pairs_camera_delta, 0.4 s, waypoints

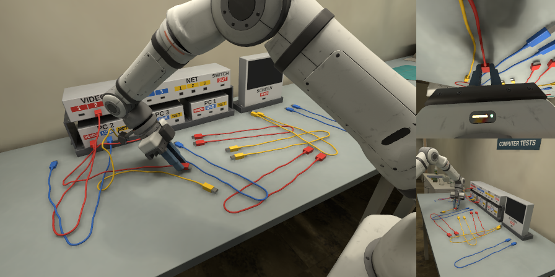R -79 69 629, 57 73 39, 11 -53 84, 18. Camera 412, -5 -85 -53

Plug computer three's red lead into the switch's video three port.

position x=-28 y=-44 z=-23 rotation rx=-0.9 ry=-17.2 rz=-10.6 grip=-18
